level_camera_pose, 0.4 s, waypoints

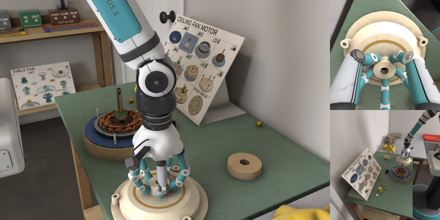R -20 458 541, 0 100 0, -18 0 98, 40, tips 0 -29 146, 26 -9 147, 16 22 147, -16 23 147, -28 -9 147. Base. Camera 511, -1 46 89, 100 1 0
R495615385500600500482500598040t500500500i500500500m500500500r500500500l500500500 B500500500

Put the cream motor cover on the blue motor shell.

R495614385500600500482500598019t500517492i476508487m487481487r514479488l524507488
